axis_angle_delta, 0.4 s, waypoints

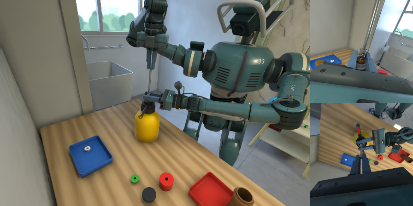R 298 -358 370, 1 -1 -100, -9 100 -1, 7. L 301 -367 234, 8 -100 0, -100 -8 0, 23. Base. Camera 851 -161 534, -83 -25 -50, -33 94 7

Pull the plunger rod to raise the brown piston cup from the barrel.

right position: 0.0 -0.1 -5.6; rotation: 0.61 -0.23 -0.76 0.1; gripper: 0.4
left position: 0.0 0.0 0.0; rotation: -0.52 0.57 0.63 0.1; gripper: 1.8
base: 0.0 0.0 0.0
